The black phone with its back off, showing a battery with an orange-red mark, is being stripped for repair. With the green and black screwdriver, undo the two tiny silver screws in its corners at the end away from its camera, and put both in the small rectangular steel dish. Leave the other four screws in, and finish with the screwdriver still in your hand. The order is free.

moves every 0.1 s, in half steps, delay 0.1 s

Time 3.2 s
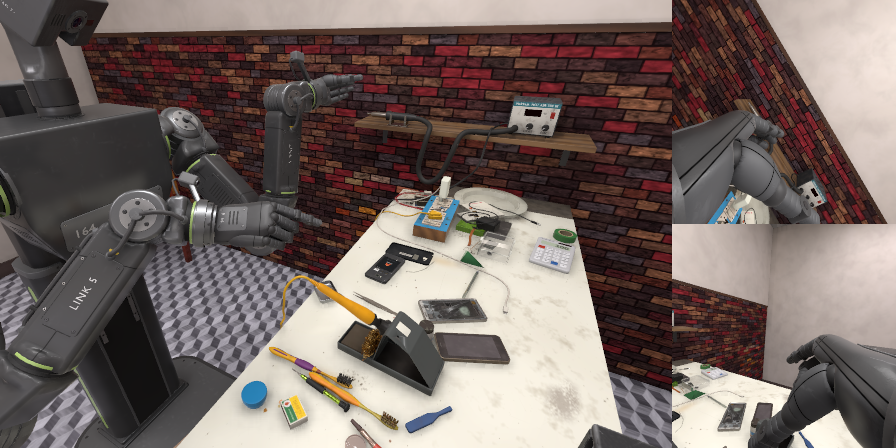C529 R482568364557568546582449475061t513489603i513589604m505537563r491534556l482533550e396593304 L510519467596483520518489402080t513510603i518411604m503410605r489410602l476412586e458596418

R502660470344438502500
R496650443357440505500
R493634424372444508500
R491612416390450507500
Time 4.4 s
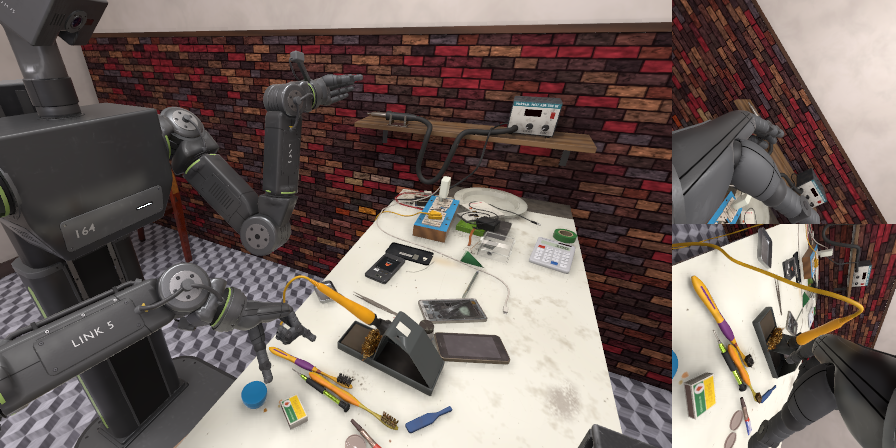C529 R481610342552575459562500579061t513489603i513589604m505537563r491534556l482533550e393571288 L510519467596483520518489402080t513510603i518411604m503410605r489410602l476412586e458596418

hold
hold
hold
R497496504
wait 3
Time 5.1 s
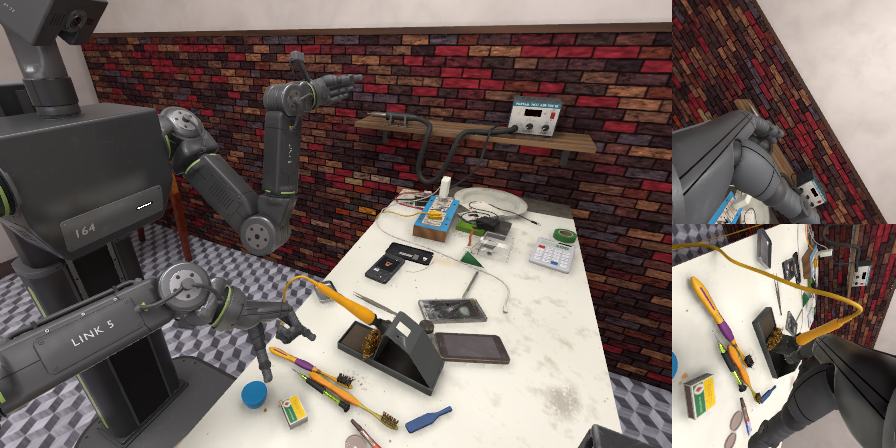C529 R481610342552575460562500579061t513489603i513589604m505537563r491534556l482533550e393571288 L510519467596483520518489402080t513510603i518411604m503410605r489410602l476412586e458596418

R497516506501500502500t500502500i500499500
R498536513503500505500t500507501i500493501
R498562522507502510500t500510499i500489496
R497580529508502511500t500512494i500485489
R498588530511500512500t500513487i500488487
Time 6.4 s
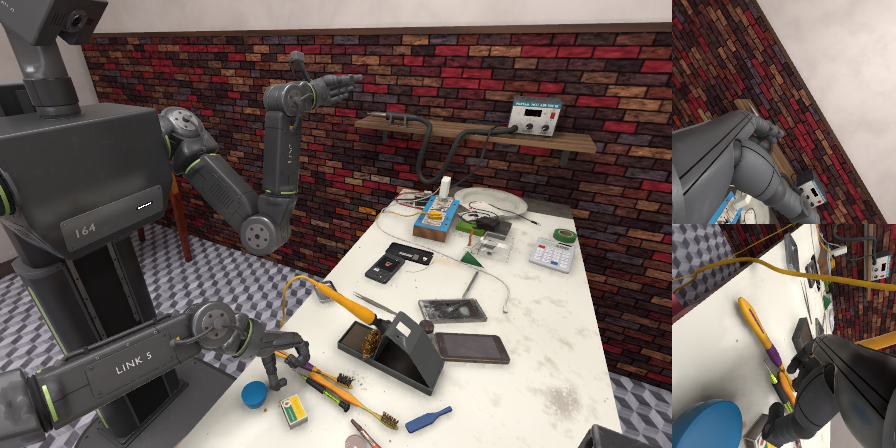C529 R481633349541585468562500578023t513515590i513564591m505537562r492534555l482533550e396581294 L510519467596483520518489402080t513510603i518411604m503410605r489410602l476412586e458596418

Rt501499500m500500501
R500508500
R504520500
R505530502
R504528503
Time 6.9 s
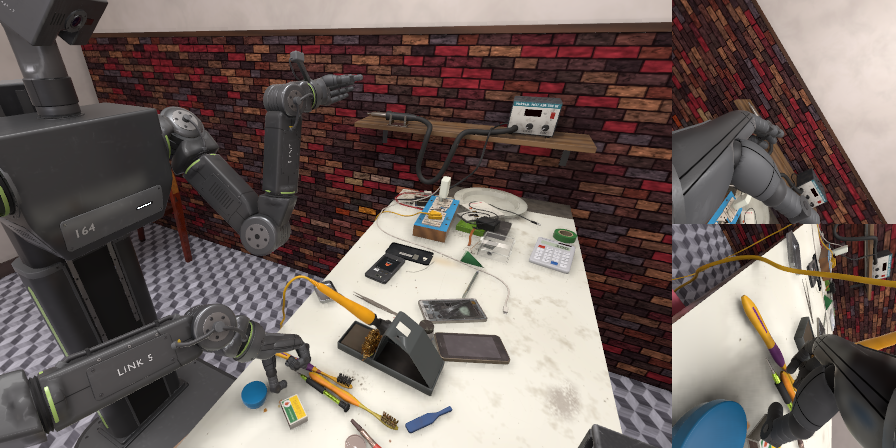C529 R482635349541585468562500578024t514514590i513565592m505537563r492534556l482533550e396582295 L510519467596483520518489402080t513510603i518411604m503410605r489410602l476412586e458596418

R501520502
hold
hold
hold
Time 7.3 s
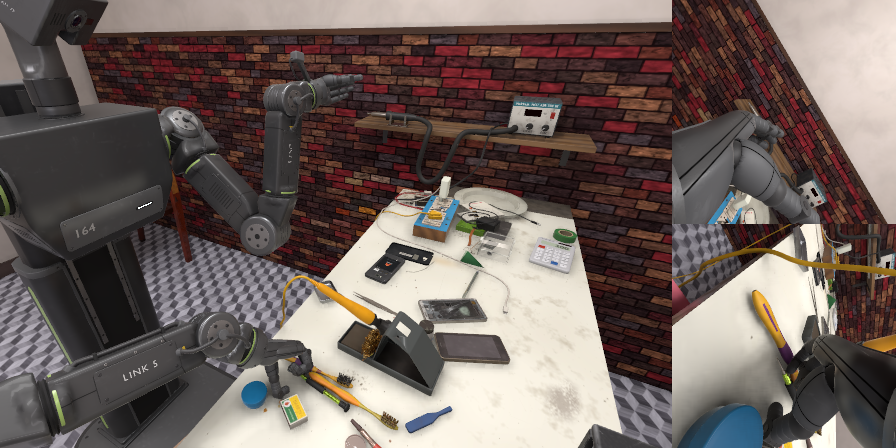C529 R482638349541585468562500578024t514514590i513565592m505537563r492534556l483533550e396583296 L510519467596483520518489402080t513510603i518411604m503410605r489410602l476412586e458596418

R498500501
hold
Rt500502500i500497500
R500502500500498500500t500504500i501495500
R502502499500494500500t500504500i501495500
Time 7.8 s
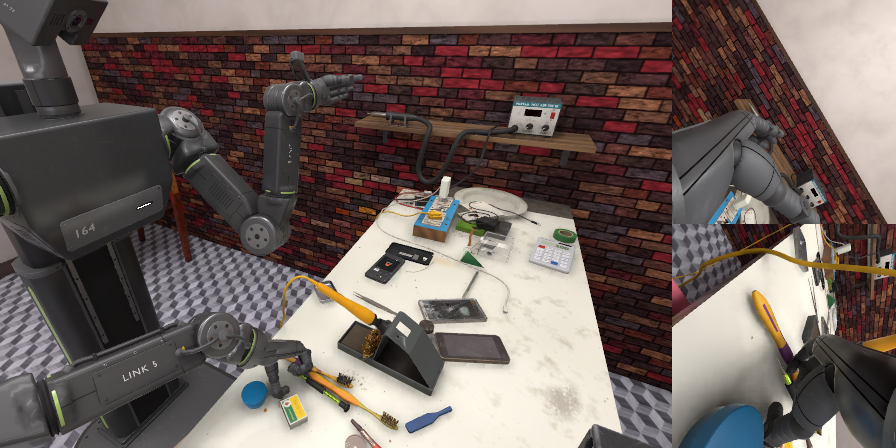C529 R482638349541585468562500578023t514515590i513564592m505537563r492534556l483533550e396584296 L510519467596483520518489402080t513510603i518411604m503410605r489410602l476412586e458596418

R503504496t500503500i501495500
R503506496498492501500t500502500i501495500
R504506495498492501500i500495500
R504506495498492501500t501503500i501495500
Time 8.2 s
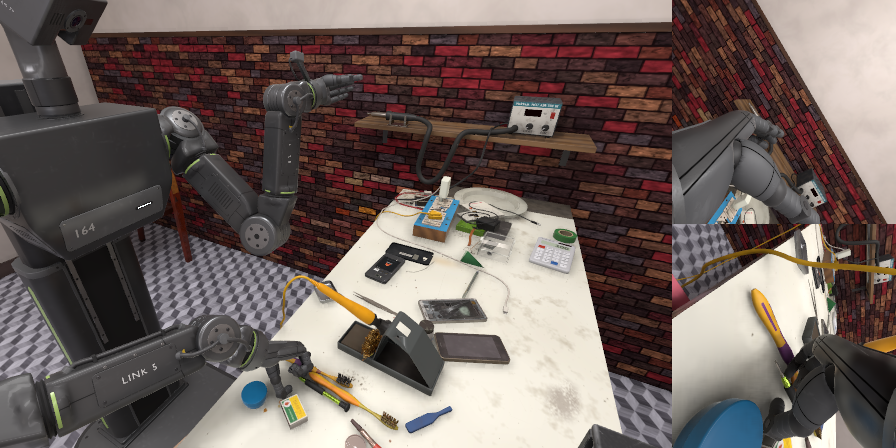C529 R483638349542585470559499581016t514519590i514557591m505537563r492534556l483533550e396583296 L510519467596483520518489402080t513510603i518411604m503410605r489410602l476412586e458596418

R504504495498494501500t501503500i501496500
R503502496498494501500t501504500i501496500
R503502496498494501500i500496500
R503502496500492500500t500503500i500496501
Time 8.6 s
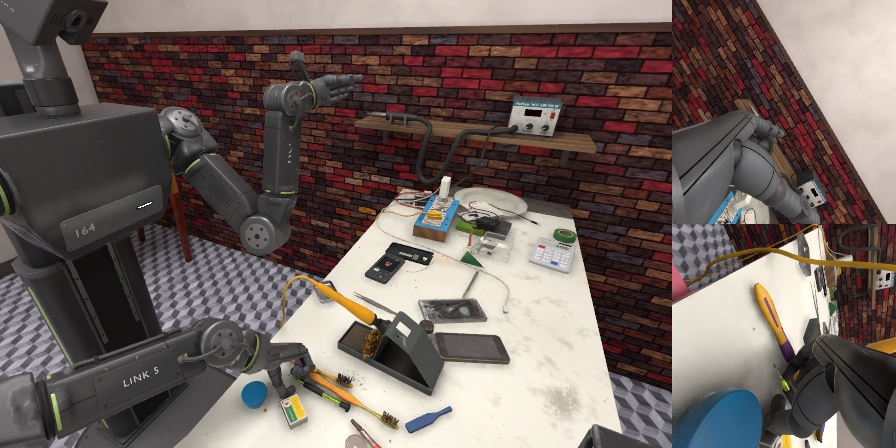C529 R483639348543585471556500583010t514522590i515553591m505537563r492534556l483533550e397581295 L510519467596483520518489402080t513510603i518411604m503410605r489410602l476412586e458596418

R503502496500492500500t500503500i500496501
Rt500503501i500496501
R499502498500496500500t500504501i500496501
Ri500496501
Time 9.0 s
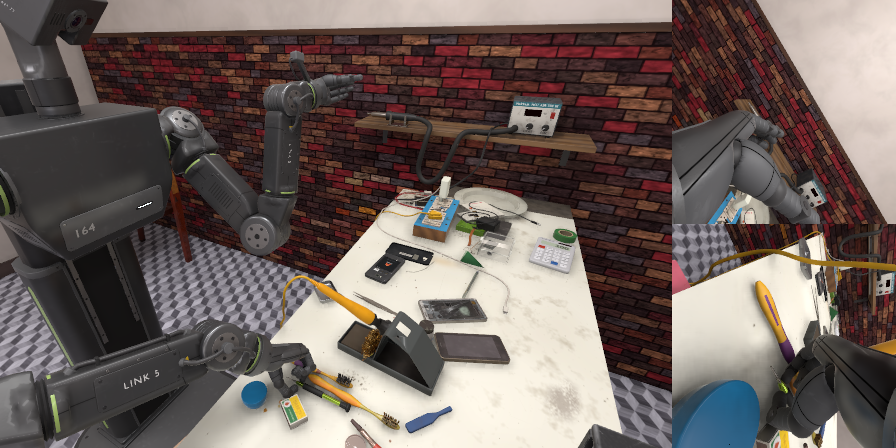C529 R484639348544585473553500585004t514526590i515548591m505537563r492534556l483533550e398579295 L510519467596483520518489402080t513510603i518411604m503410605r489410602l476412586e458596418

Rt500504500i500496500
Rt501504500i501495500
Rt501500499i500499500
Rt501504497i501495497m500500499r500500499
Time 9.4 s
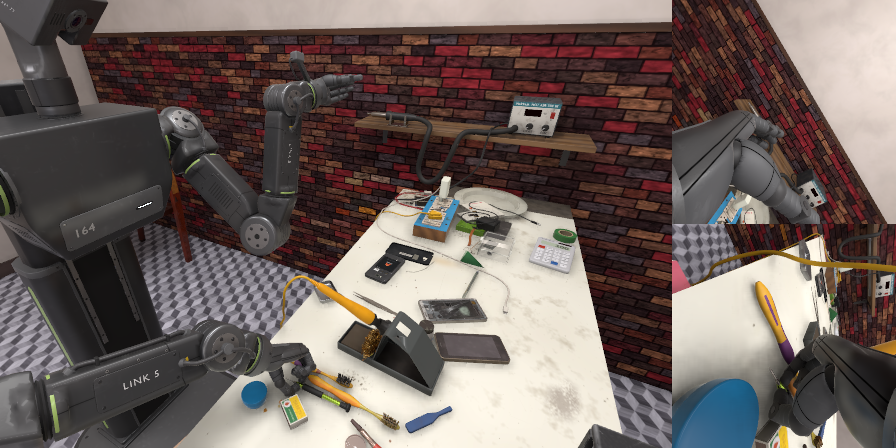C529 R484638348545585473552500585000t514529591i516546592m505536563r492534556l483533550e398579295 L510519467596483520518489402080t513510603i518411604m503410605r489410602l476412586e458596418

Rt502510494i502491494m500500497r500500497l500500498
Rt502513493i503488493
Rm500500497
Rt502513493m500500497r500500498l501500498
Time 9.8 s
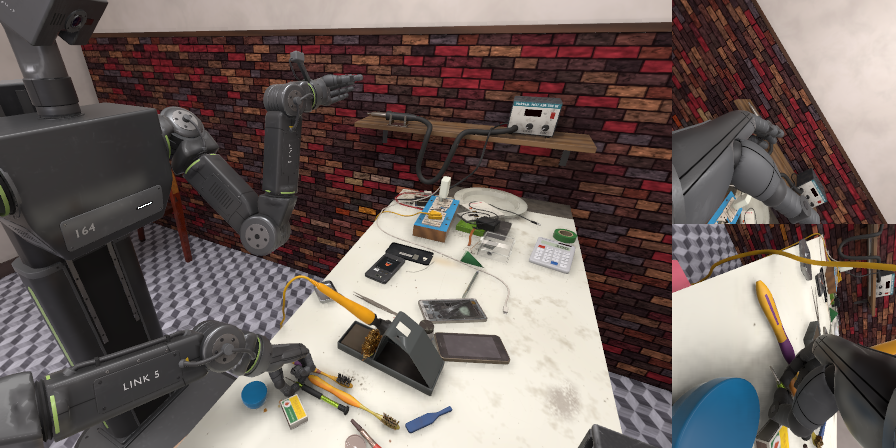C529 R484639348545585473552500585000t514529590i516545591m505537560r492534553l482533548e398579295 L510519467596483520518489402080t513510603i518411604m503410605r489410602l476412586e458596418

R497500499r500500498
R497494499m500500497r500500498l501500498
R496484497e506484494
R496468497m500500497r500500498l500500498
R494450494t501510495i502492495r500500498
